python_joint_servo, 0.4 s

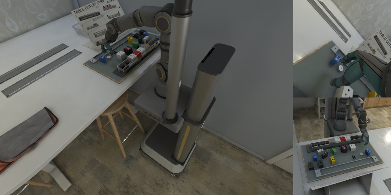R joints 24 -7 30 118 0 31 7, 469 55 1097, 0 0 -100, 100 0 0, 56, tips 13 5 104, 17 74 105, 4 74 105. Torso joints 585. Base. Camera -237 534 1607, 42 -48 -77, -80 -60 -6
arm.servo_j([0.418, -0.126, 0.515, 2.063, -0.004, 0.547, 0.116])
arm.gripper.move(0.056)
arm.move_thumb(0.013, 0.005, 0.104)
arm.move_index(0.017, 0.074, 0.105)
arm.move_middle(0.004, 0.074, 0.105)
torso.move(0.585)
base.move(0.000, 0.000, 0.000)

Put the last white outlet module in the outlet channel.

arm.servo_j([0.417, -0.125, 0.524, 2.062, -0.016, 0.547, 0.133])
base.move(-0.011, -0.079, 0.000)
